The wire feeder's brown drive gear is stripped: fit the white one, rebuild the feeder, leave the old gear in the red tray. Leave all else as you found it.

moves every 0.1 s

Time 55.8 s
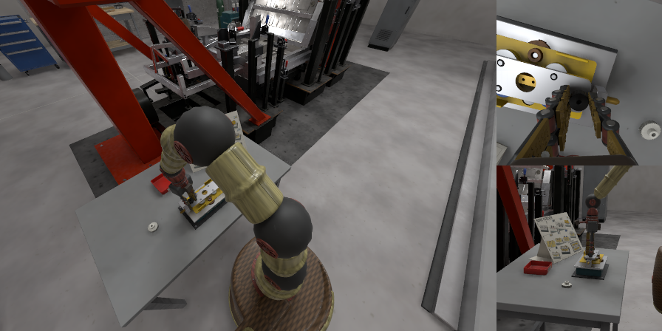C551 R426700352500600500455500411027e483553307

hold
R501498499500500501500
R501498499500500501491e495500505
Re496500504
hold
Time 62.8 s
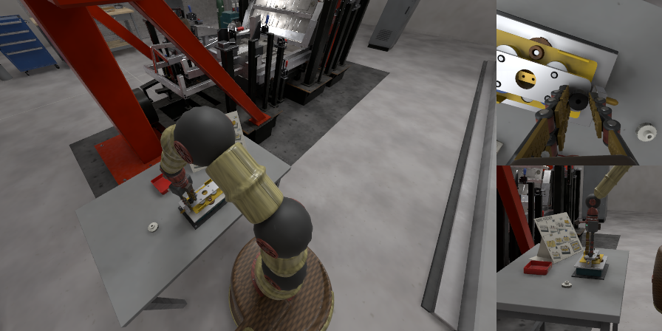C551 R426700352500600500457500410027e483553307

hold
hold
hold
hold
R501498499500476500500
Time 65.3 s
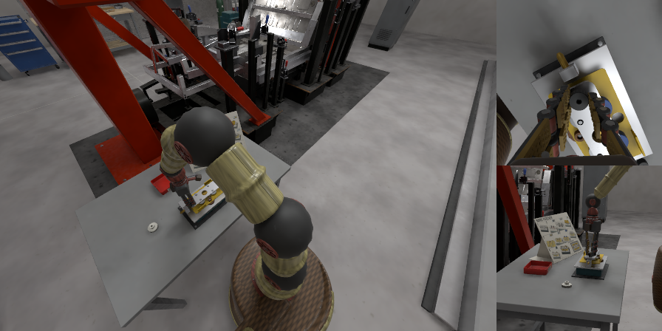C551 R426700352501600500463500593026e482554307

R499498498500442501500
R499498498500441501500
R499498498500441501500
R500498498500441501500
R500498498500441501500
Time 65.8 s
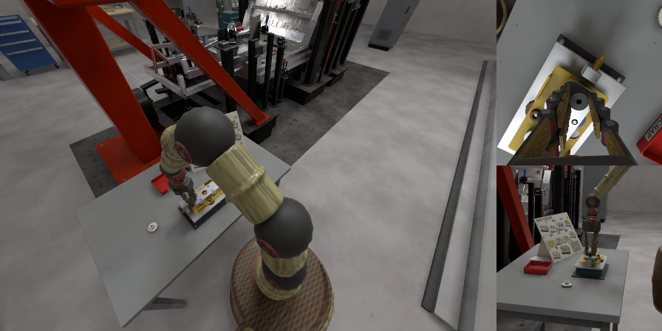C551 R426700352500600500401500515026e483554307

R500498498500441501500
R500498498500445501515
R501498498500465501510
R501498498500486501500
hold
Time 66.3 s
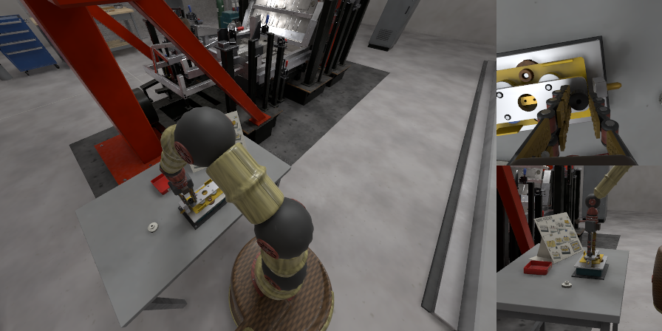C551 R426699352500600500423500436026e483554307

hold
hold
R502498500500504500500
R502498501500524500500
R501498500500545500500
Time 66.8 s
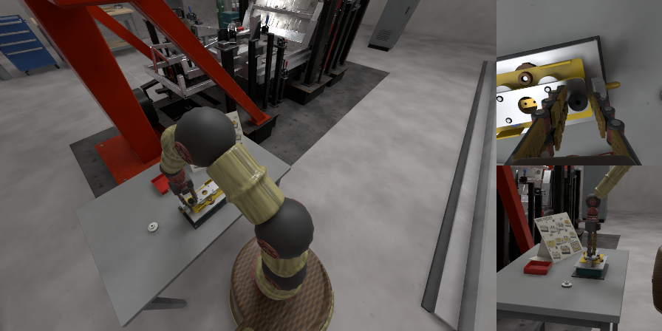C551 R426699352500600500416500447036e483553307

R501499500499556500500
R501499500499558500500
R502499500500559500500
R502498500500559500500
R502498499500559500500
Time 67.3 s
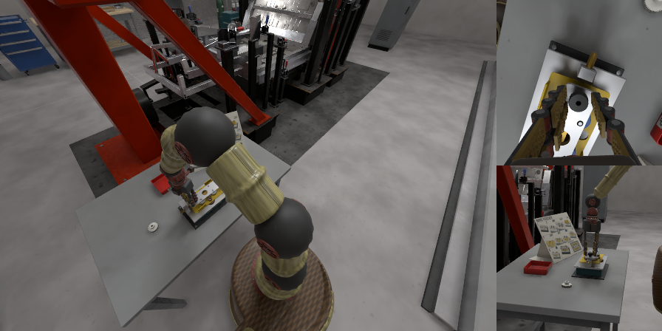C551 R426699352500600500410500545036e483554307

R501498500500559500500
R501498500500558500500
R501498500500558501483
R502498500500559501500
R502499500500555500500
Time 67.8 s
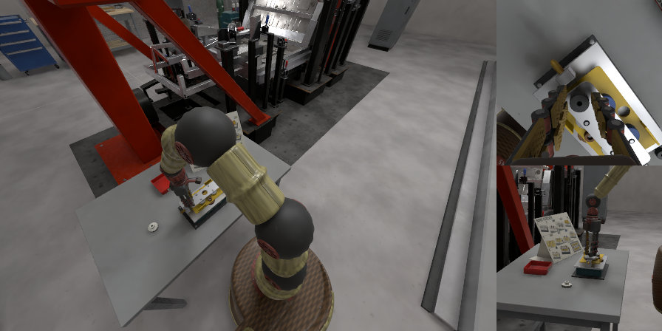C551 R426699352500600500494500600036e483553307

R501499500499535500500
R501499500499514500500
hold
Re495498503
hold
